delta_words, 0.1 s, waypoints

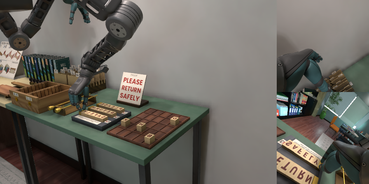R -272 385 1004, 0 100 0, -62 0 -78, 0, tips 15 36 125, 16 58 125, 6 44 74, -10 40 66. L -320 25 1380, 0 100 0, -63 0 -78, 96, tips 15 12 123, 21 -106 124, 4 -106 125, -13 -107 122. Camera 1235, -2 31 95, 100 6 0

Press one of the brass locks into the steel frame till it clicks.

R right 10 up 12 away 13 tipnear 1 tipleft 1t501500500i500500501m500500500r500500500 L up 1 near 1
